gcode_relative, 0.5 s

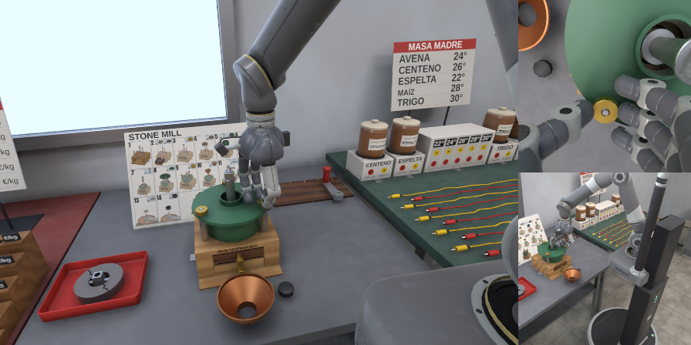R 490 233 185, -1 0 -100, 98 19 -1, 23, tips 0 -23 175, 30 18 177, 0 23 178, -30 19 176. Base. Camera -80 323 533, 89 -13 -44, -16 -99 -3

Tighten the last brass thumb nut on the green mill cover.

G91 G1 X0.5 Y-0.6 Z-0.3 A0.1 B-0.2 C-39.2 S5.2
M100 (thumb) 0.0 -1.2 1.5
M100 (index) 0.0 -0.4 0.4
M100 (middle) 0.0 -4.1 -1.3
M100 (ring) 0.0 -0.3 0.4
